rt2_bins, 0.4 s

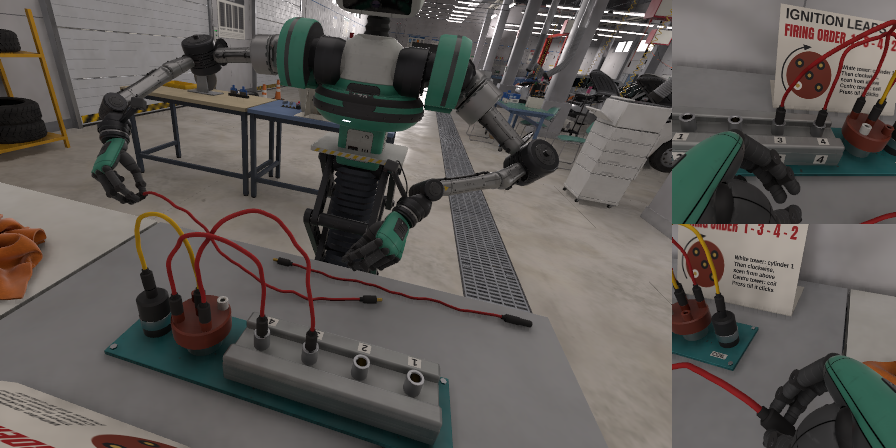R 438 -433 164, -9 53 -84, 100 2 -9, 12, tips 18 34 124, 24 62 125, 5 60 124, -11 43 55, -22 42 51. L 431 92 140, 17 -69 -70, -97 -23 -1, 7, tips 15 -36 124, 24 -57 126, 6 -58 125, -10 -40 66, -21 -39 60. Base. Camera 989 176 523, -86 -19 -48, -28 95 11

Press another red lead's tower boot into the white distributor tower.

0 128 128 128 128 128 128 255 128 128 128 128 128 128 128 128 128 128 128 128 128 128 128 128 128 128 128 128 128 235 128 128 128 128 128 128 128 128 128 128 128 128 128 128 128 128 128 128
